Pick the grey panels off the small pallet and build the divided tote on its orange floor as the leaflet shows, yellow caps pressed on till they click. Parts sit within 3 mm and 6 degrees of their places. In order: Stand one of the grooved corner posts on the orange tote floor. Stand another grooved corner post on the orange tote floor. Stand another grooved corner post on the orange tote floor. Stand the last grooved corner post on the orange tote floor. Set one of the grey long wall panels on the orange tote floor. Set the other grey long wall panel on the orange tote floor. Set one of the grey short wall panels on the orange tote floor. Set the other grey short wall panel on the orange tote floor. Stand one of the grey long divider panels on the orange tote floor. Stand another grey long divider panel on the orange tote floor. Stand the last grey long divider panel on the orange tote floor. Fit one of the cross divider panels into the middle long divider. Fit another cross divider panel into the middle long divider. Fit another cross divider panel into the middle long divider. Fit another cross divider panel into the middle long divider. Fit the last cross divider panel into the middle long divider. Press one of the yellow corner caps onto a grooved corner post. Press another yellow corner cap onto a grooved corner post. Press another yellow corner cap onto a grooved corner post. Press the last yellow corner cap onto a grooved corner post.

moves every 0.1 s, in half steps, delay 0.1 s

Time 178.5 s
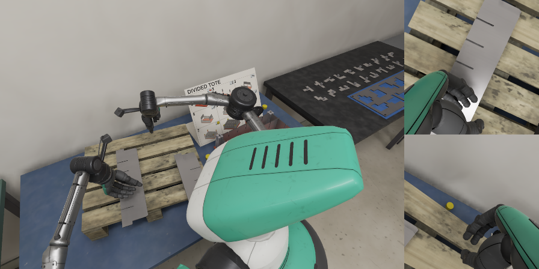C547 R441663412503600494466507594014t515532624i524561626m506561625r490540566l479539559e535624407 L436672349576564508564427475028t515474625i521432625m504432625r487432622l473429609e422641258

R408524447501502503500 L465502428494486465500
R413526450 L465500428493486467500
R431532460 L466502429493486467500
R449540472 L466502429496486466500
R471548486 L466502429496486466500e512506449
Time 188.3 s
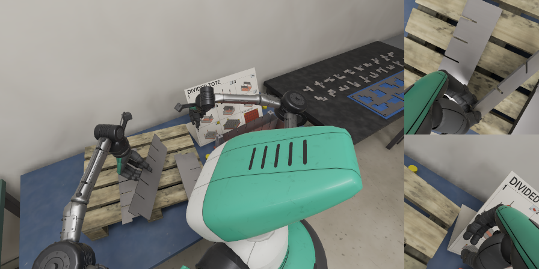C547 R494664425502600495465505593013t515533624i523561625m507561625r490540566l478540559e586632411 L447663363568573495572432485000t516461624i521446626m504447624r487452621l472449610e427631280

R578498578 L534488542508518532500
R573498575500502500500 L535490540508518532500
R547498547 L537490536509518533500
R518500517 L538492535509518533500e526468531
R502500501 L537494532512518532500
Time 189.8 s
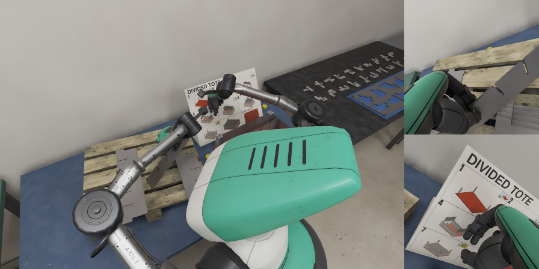C547 R512664444502600495467505594013t515533624i523561625m507561625r490540566l478540559e600638405 L468661386501600501583500444000t516461624i521447626m504447624r487451621l472449610e443617300

Lt498490496
R498498499
L501496498
hold
R500500500
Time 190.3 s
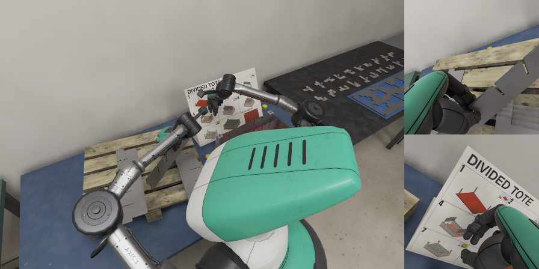C547 R512664444502600495467505594013t515533624i523561625m507561625r490540566l478540559e600638406 L468661386501600501583499444000t515461624i521447626m504447624r487451621l472449610e443617300

hold
hold
B500498497
B499493487
B497486473
B494478458
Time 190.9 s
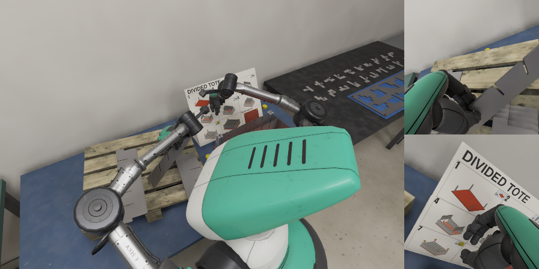C547 R516664445503600496469505595013t515533624i523561625m507561625r490540566l478540559e603638406 L471661389502600501582499442000t515461624i521446626m504448624r487451621l472449610e444617302

B492471446
B491466435
B490462428
B489460424
B489459423
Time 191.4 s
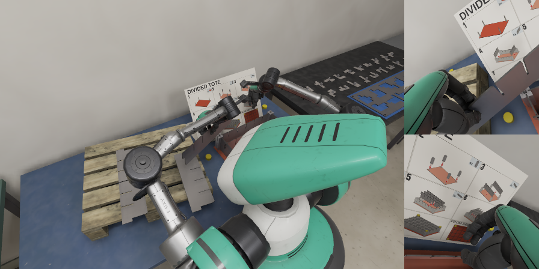C547 R566664458501600495490505599013t515533624i523561625m507561625r490540566l478540559e638638400 L509661412502600501567499426000t515461624i521447626m504448624r487451621l472449610e462617331

B489461425
B490464431
B492468440
B494474451
B495481464
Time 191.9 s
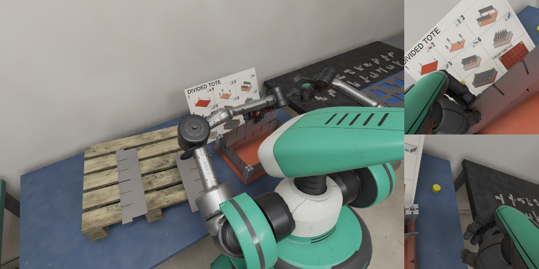C547 R623664458500600495515505599013t515533624i523561625m507561625r490540566l478540559e680638384 L558661427501600500548500412000t515461624i521447626m504448624r487451621l472449610e492616361

B497489479
hold
hold
hold
hold
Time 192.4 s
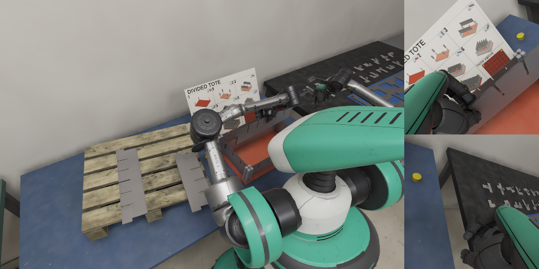C547 R634664456500600495520505598013t515533624i523561625m507561625r490540566l478540559e691638378 L567661429502600500543500410000t515461624i521447626m504448624r487451621l472449610e502616368

hold
hold
hold
hold
L498516499500502500500
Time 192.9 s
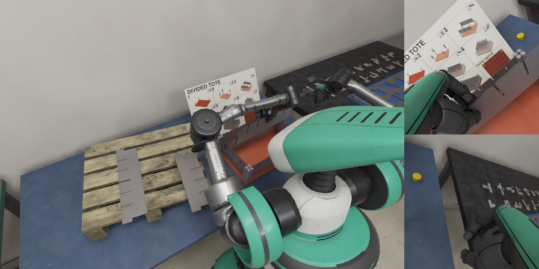C547 R635664456500600495520505598013t515533624i523561625m507561625r490540566l478540559e691638378 L567661429502600500543499410000t515461624i521447626m504448624r487451621l472449610e502617368

L497534498
L494546499500504500500t499491497m500502499r501502499
L496540500
L497526498
hold
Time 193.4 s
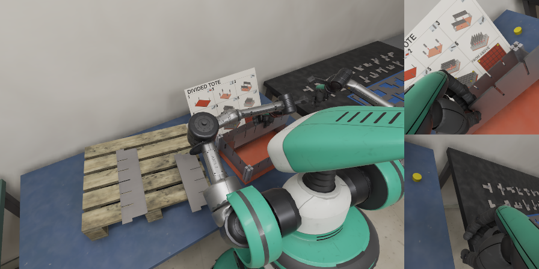C547 R635664456500600495520505598013t515533624i523561625m507561625r490540566l478540559e691638378 L566670429501600500541499409000t515461624i521447626m504448624r488451622l472449610e500621368

hold
hold
hold
L500498500
L502498501
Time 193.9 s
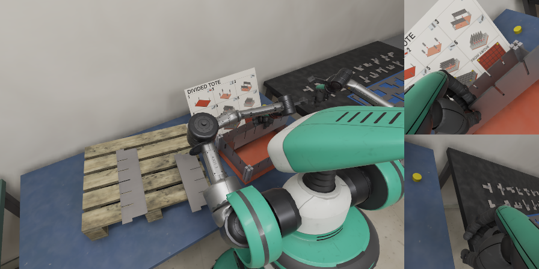C547 R635664456500600495520505598013t515533624i523561625m507561625r490540566l478540559e691638378 L566670429502600500541500409000t515461624i521447626m504448624r488451621l472449610e499621368

hold
hold
hold
L500508500
L500524500
L501542498
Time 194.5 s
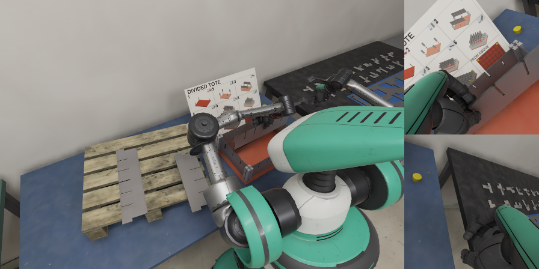C547 R635664456500600495520505598013t515533624i523561625m507561625r490540566l478540559e691638378 L566672429502600500541500409000t515461624i521447626m504448624r488451621l472449610e500621369

L501550498e500516504
L500554500e502520505
L500552500e502520505
L498540499e503514504
L499526497
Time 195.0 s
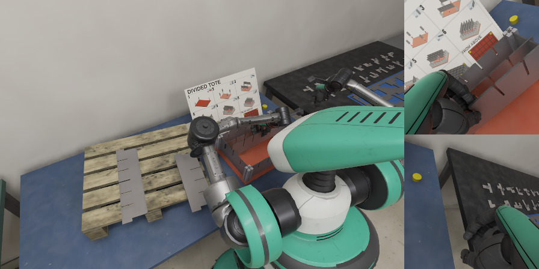C547 R635664456500600495520505598013t515533624i523561625m507561625r490540566l478540559e691638378 L566685429501600500541500409000t515461624i521447626m504448624r488451621l472449610e500626370

L501510498
hold
hold
hold
L498516499
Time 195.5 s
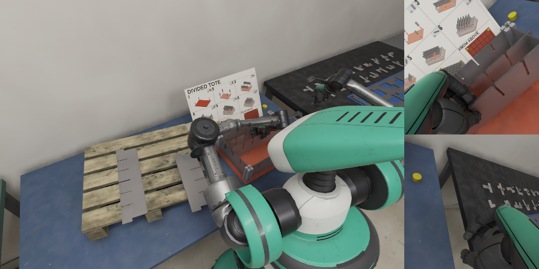C547 R635664456500600495520505598013t515533624i523561625m507561625r490540566l478540559e691638378 L566688429501600500541500409000t515461624i521447626m504448623r488451621l472449610e500628370

L498534499502500501500
L501536498501500503500
L503524499
L502510501
hold
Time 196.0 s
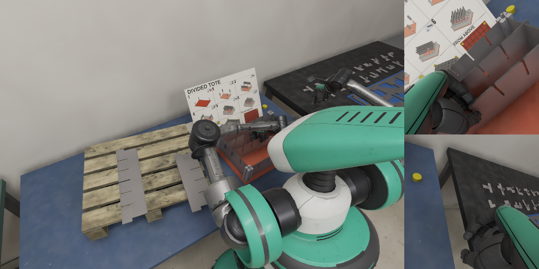C547 R635664456500600495520505598013t515533624i523561625m507561625r490540566l478540559e691638378 L566695429500600501541501409000t515461624i521447626m504448623r488451621l472449610e501631371

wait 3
L498500499t499493498i499505498m500501500r500501500
Lt500498499i500502499r500501500
Lt500501500i500499500m500499500r500499500l500499500
L500500500t500501500i500499500m500498500r500498500l500498500
Lt500501500i500498500m500497500r500497500l500497500
Lt500502500i500497500m500497500r500497500l500497500
Lt500503500i500497500m500497500r500497500l500497500
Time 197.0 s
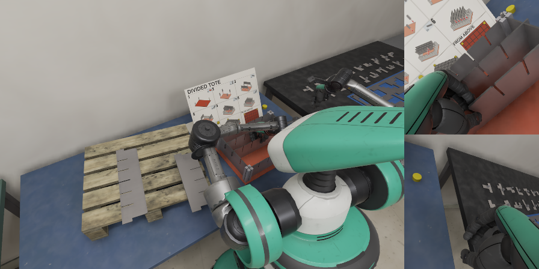C547 R635664456500600495520505598013t515533624i523561625m507561625r490540566l478540559e691638378 L566695429500600501541501409003t516463624i521445626m504446624r487449622l473447610e501631371

hold
Lt500501500i500497500m500498501r500493500l500494500
Lm500498501
L500492500t500501500i500497500m500496501r500493500l500494500
L500458500t500503500i500496500m500494501r500494500l500494500
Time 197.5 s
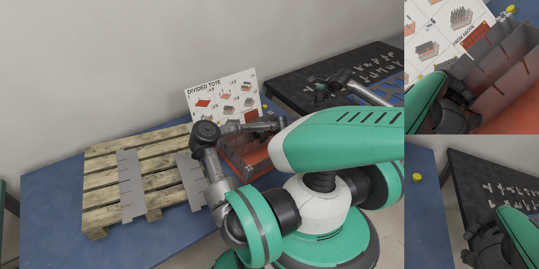C547 R635664456500600495520505598013t515533624i523561625m507561625r490540566l478540559e691638378 L566695429500600501541501409009t515466624i521441625m504443624r488442622l473440610e501631371

L500418500r500496500e498460492
L501396498e497452489
L501400498t500501500e501454489
L501436498
L500474500
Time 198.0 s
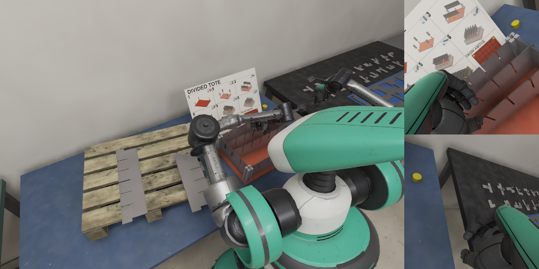C547 R635664456500600495520505598013t515533624i523561625m507561625r490540566l478540559e691638378 L567676429500600501541501409017t515469624i521437626m504437625r487436622l473435610e500623369

hold
hold
hold
hold
B500502503
B501507513
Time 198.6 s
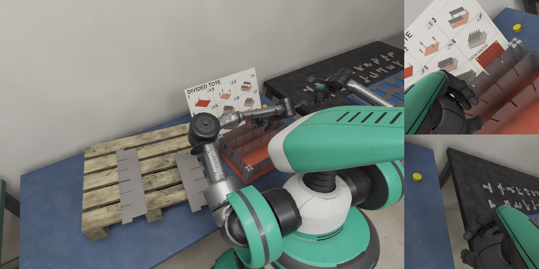C547 R635664456500600495520505598013t515533624i523561625m507561625r490540566l478540559e691638378 L567673429500600501541500409017t515469624i521437626m504437625r487436622l473434610e500621369

B503515528
L494500499500500500500 B504524542
B505532555
B505537565
B505541573
